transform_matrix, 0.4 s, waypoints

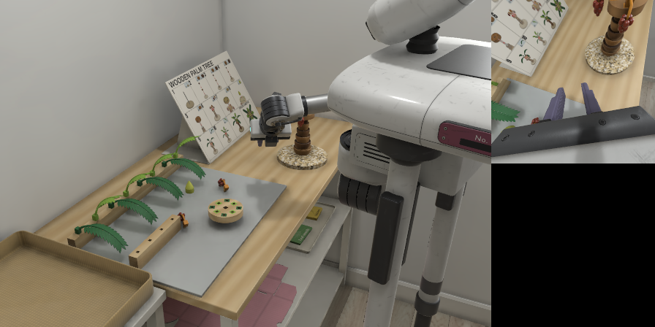R 671 -209 139, 49 -50 -72, -71 -70 -1, 32. Base. Camera -159 865 774, 57 -68 -46, -76 -64 -1
matrix: 0.497 -0.715 0.491 0.671 -0.516 -0.699 -0.495 -0.209 0.698 -0.007 -0.716 0.139; gripper: 0.032
base: 0.000 0.000 0.000

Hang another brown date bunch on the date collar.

matrix: 0.777 -0.415 0.474 0.689 -0.363 -0.910 -0.202 -0.056 0.515 -0.015 -0.857 0.068
